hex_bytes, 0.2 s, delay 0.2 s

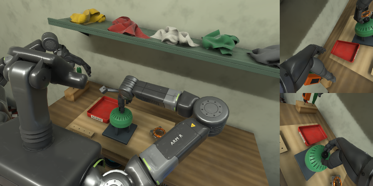R -35 530 630, 0 100 -1, -16 1 99, 30, tips 15 25 124, 23 69 125, 6 70 125, -10 40 63, -22 40 56. L -290 455 784, 0 100 0, -83 0 -56, 96, tips 15 12 123, 21 -106 124, 4 -106 125, -13 -107 122, -28 -104 102. Base. Camera 711, 6 56 83, 99 -11 0

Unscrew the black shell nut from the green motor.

80880C7F880080FD40BAA7FE81A7FF7FF7E08028007E17F58008008008097F48127FB803801800800800000800800800800800800800800800800800800800800800800800800
